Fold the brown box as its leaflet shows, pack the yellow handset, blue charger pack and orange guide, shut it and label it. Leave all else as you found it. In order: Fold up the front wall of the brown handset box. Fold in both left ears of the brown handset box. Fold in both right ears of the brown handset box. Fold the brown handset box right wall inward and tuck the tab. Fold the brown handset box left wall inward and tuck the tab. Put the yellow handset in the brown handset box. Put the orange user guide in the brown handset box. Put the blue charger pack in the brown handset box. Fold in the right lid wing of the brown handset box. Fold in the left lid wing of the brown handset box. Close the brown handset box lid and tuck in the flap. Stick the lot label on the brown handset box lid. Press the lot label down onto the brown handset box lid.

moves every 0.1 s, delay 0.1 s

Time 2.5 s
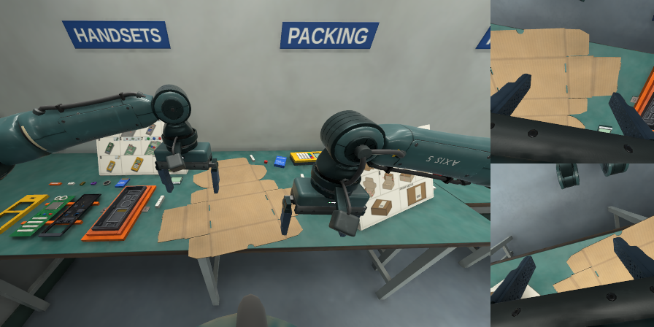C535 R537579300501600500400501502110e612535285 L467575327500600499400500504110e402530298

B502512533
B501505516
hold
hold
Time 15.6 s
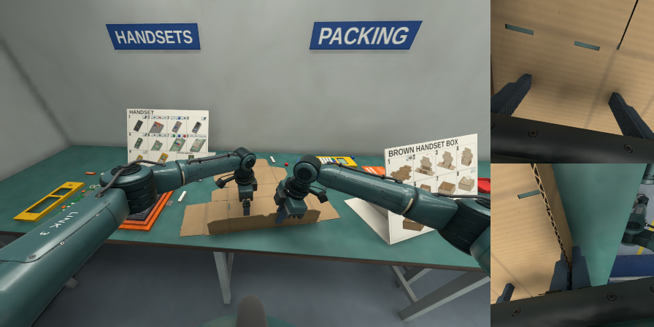C535 R528616335475597498514501401003e602562292 L501625357501600500488500599109e443557311

hold
hold
L493492500500500501460e493490502
L486470503500500501460
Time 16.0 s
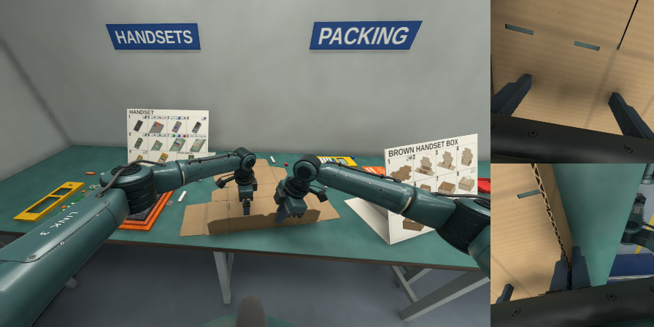C535 R528616335475597497514501401003e602562292 L501625357501600500488501599109e442556311

L480452509502499500460
R501502500 L475451511501500499460
R500491500 L465465513500502494460
R500478499 L457479516500504487460
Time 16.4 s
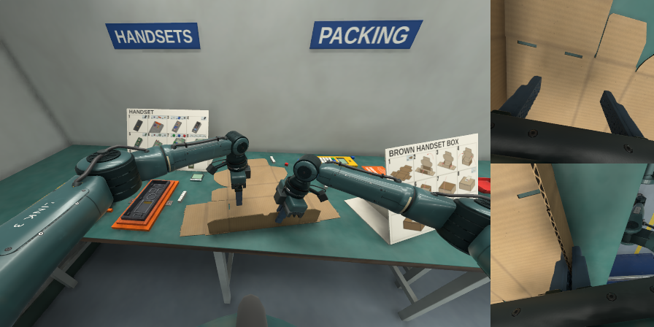C535 R528616335475597497514501401003e602562291 L493609360501600500488500599079e435548311

R499470496 L451489516501505484460e449500487
R500470491e505485500 L450492516501505485460e456503486
R501472486 L450493516501505486460e464504486
R500475483 L449493516501505486460e472507488
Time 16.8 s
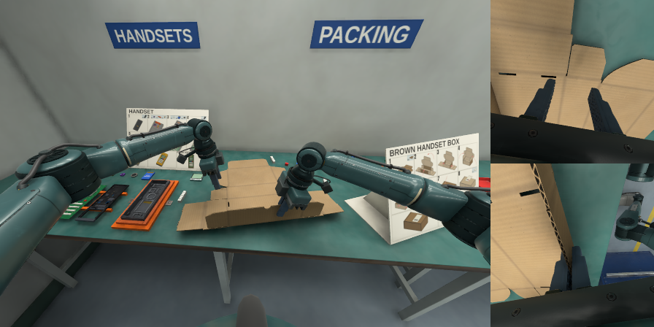C535 R528605333475597497514501401003e603557292 L474602366520598500494501600043e416547307

R495481480499502500500 L449493516501504486466e478507489
R487486479499504500500 L453493515501504487500e487506493
R480494479499505500500 L470497509500503492500e495503496
R476499481499506500500 L489500503500501497500e498500499
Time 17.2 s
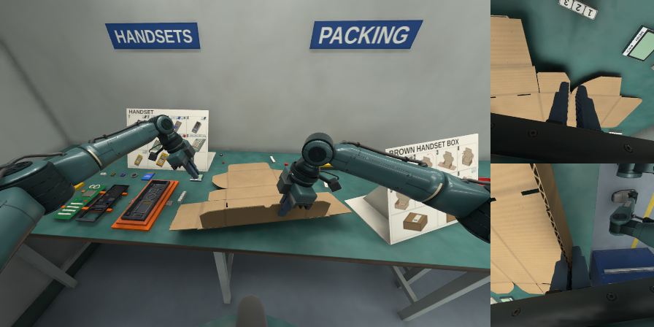C535 R526597325474597498511501401003e605554291 L453599373540592500501500600007e406550302

R474501483499506500500 L500500500
R474500487499505500500 L501502500500500500500
R481500502499503501500 L503515500500500496500
R491500518 L506529500500500492500
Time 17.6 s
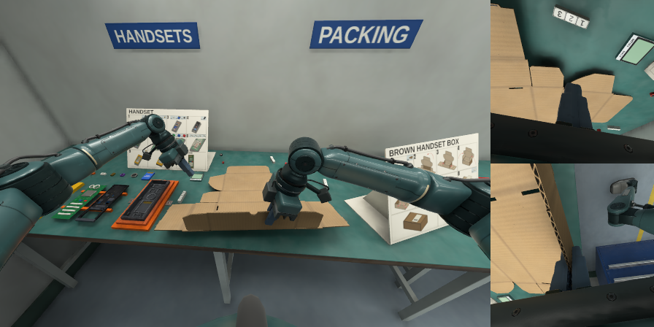C535 R514596318475597500501501400003e598554296 L450599374543590499502500600000e406551302

R497501517 L506535500500500491500
R499500507500501500500 L506533500500500492500
R500500501 L503528500500500494500
L502524500500500496500
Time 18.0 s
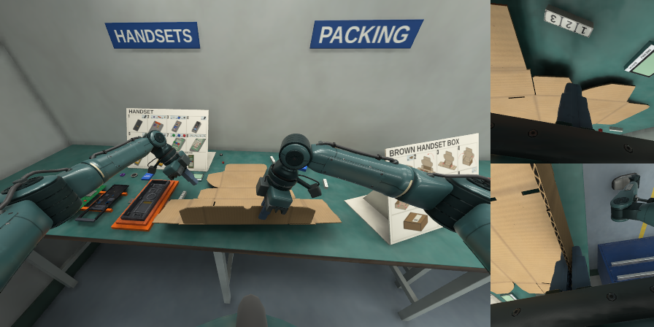C535 R512596323474597500501500400003e596554297 L452612374553585499502500600000e407558301

L501523500500500497500
L502521500500500498500
L510512500
L518501500
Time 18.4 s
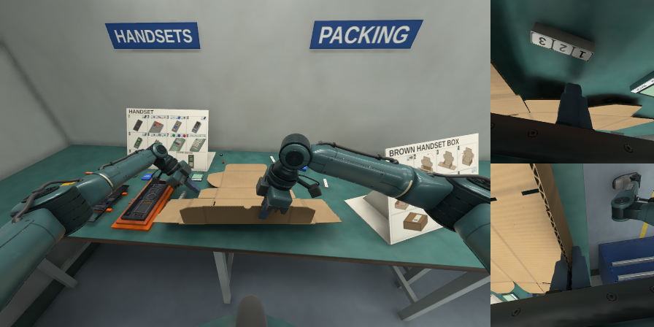C535 R512596323474597500500500400003e596554297 L453622374557582499502500600000e411564301

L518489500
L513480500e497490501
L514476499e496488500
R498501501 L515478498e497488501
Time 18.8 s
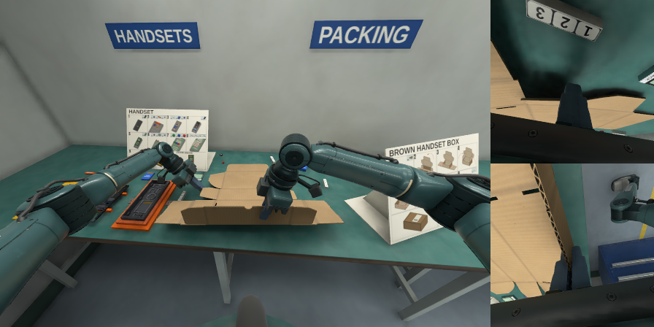C535 R513596323475597499500499400003e596554297 L459617374557582499501500600000e411561302

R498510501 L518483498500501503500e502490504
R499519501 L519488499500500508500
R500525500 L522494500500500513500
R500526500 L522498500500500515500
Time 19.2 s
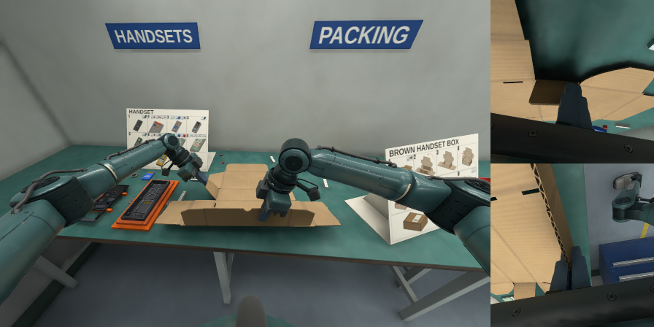C535 R513600323474597500500500400003e596556297 L465611373552585499502500600000e412558303

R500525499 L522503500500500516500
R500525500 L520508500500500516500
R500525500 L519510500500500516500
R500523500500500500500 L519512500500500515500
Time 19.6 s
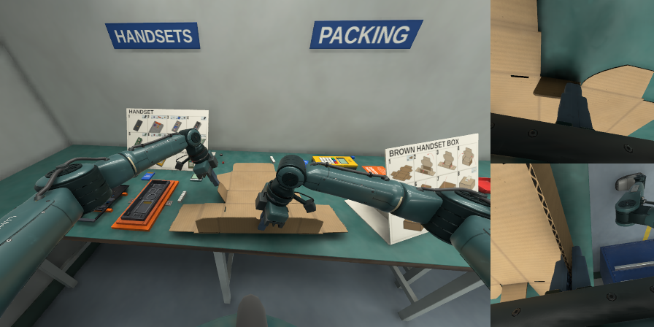C535 R513612323474597500500500400003e596562295 L475613373529596499502500600000e425553309

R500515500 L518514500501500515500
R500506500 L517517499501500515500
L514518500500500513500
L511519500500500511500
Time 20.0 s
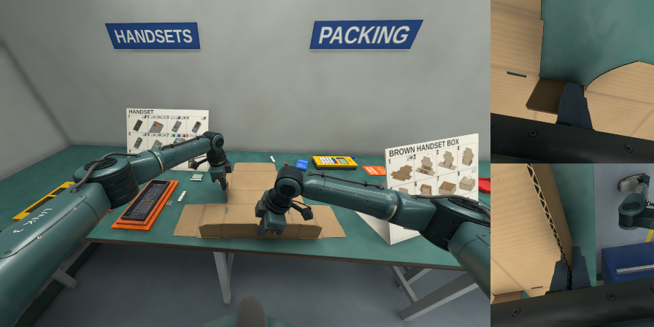C535 R513617324474597501500501400003e596564294 L481618373510599500502500600000e435553311

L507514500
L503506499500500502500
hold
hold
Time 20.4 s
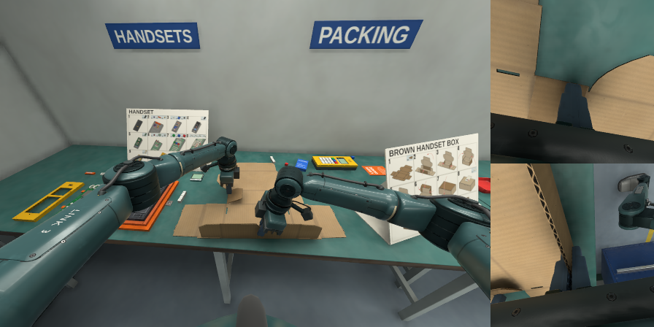C535 R512617323474597501500501400003e596564294 L485623373500600500502500600000e445555311

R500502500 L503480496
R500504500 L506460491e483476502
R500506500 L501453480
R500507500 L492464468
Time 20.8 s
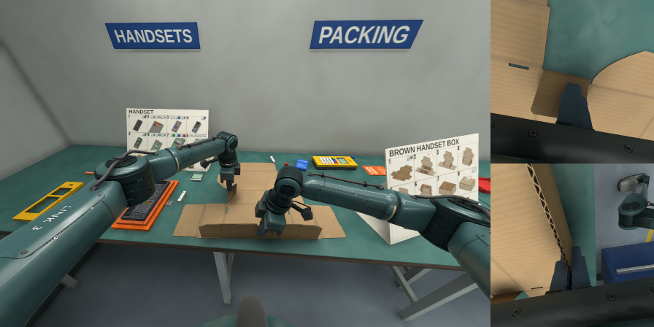C535 R512617324474597501500501400003e596564294 L486615371500600500502500600000e441550311

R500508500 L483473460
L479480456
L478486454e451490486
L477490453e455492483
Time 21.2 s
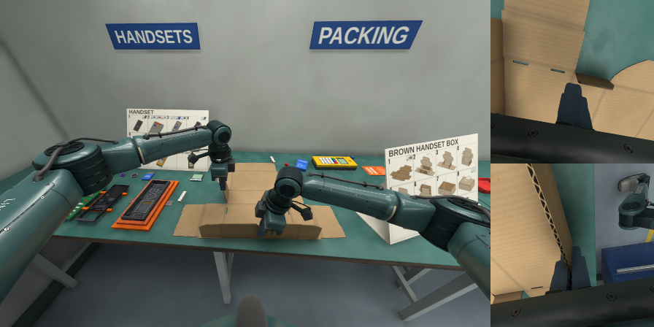C535 R512617324474597501500501400003e596565295 L480602356500600501502499600000e422543309

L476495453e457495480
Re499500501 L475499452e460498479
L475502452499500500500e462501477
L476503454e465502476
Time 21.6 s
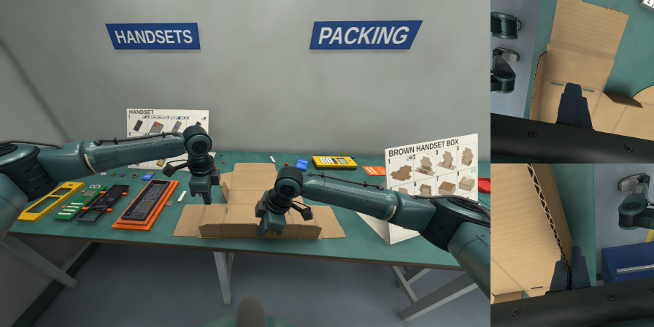C535 R512617324474597501500501400003e596563295 L469599333500600501502499600000e400541299

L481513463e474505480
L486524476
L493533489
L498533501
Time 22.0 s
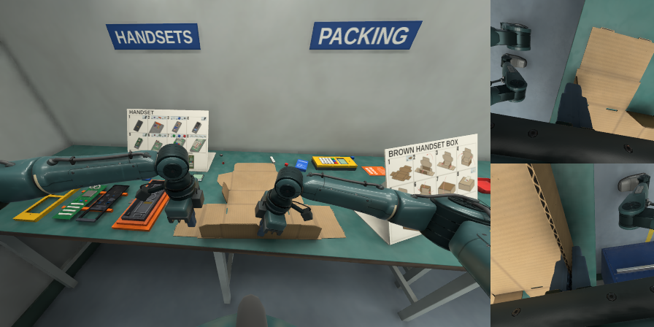C535 R512617324474597501500501400003e596564295 L462604320500600500502500600000e392543293

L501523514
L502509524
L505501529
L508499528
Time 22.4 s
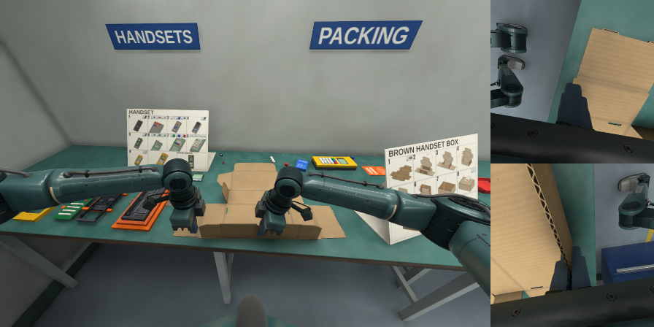C535 R512617324474597501500501400003e596564295 L462613324500600500502500600000e394547294

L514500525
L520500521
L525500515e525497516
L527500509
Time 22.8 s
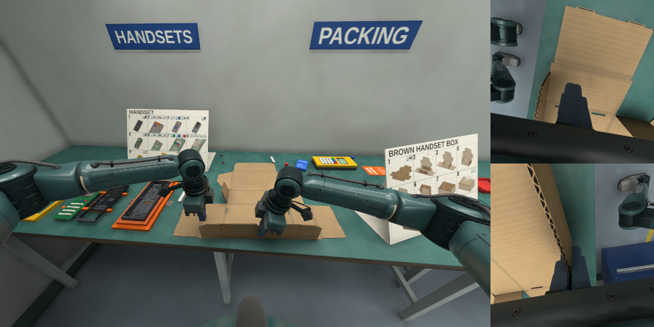C535 R512617324474597501500501400003e596564295 L469613335500600500502500600000e404548301

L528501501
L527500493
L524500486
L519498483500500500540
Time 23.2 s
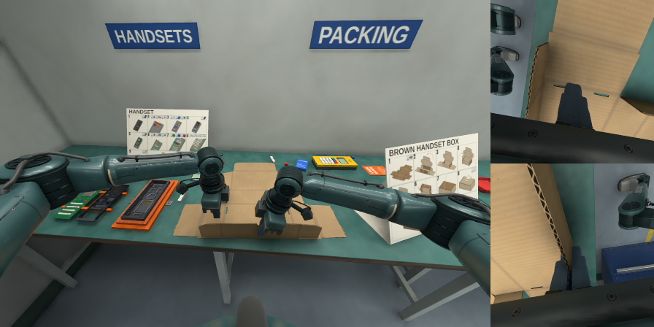C535 R512617324474597501500501400003e596563295 L480613334500600500502500600000e412548305

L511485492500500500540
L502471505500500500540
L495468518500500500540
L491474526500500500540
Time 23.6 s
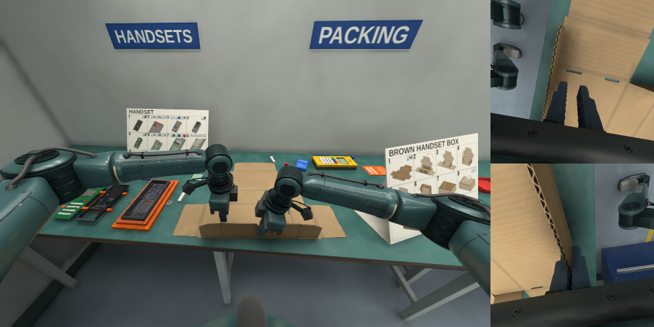C535 R512617324474597501500501400003e596563295 L484606332500600500502500600020e414545306

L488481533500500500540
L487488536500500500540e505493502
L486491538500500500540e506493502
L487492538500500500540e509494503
